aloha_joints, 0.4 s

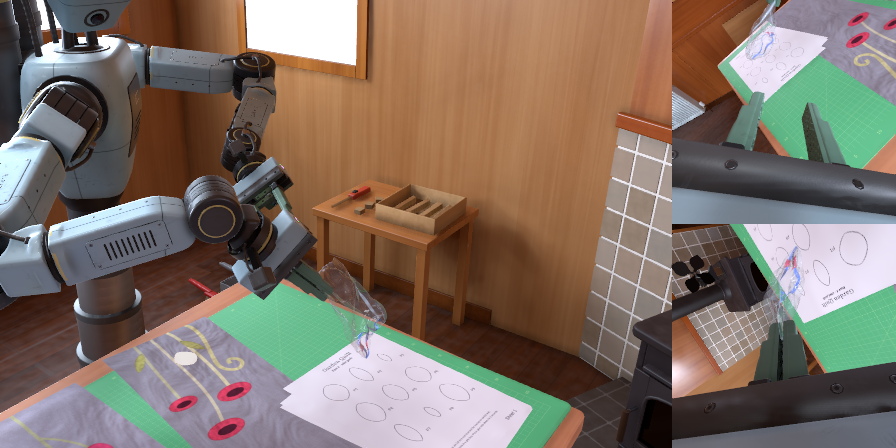R joints -39 69 47 114 -98 58 84, 411 -504 158, 69 16 -71, -69 -15 -71, 2. L joints 85 2 -105 103 10 -30 -139, 364 -250 149, 28 -89 -37, -80 -1 -60, 40. Torso joints 308. Camera 311 -1371 661, 13 90 -42, 99 -13 1
[1.486, 0.035, -1.841, 1.805, 0.180, -0.529, -2.433, 0.36, -0.672, 1.196, 0.824, 1.986, -1.718, 1.009, 1.467, 0.02, 0.308]

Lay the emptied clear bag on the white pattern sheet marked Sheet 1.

[1.613, 0.121, -1.838, 2.025, 0.407, -0.739, -2.360, 0.36, -0.625, 1.343, 0.683, 1.762, -1.650, 0.835, 1.436, 0.00, 0.310]
